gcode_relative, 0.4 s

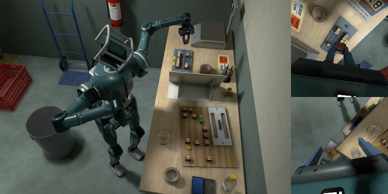R 360 -210 346, 0 0 -100, 0 100 0, 110. L 72 696 328, 3 8 -100, -50 -86 -9, 25. Base. Camera 1050 -636 1560, -48 43 -76, 69 72 -3

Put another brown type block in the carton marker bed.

T2 G91 G1 X-5.5 Y20.5 Z-74.3 A-1.5 B1.0 C-7.1 S0.0
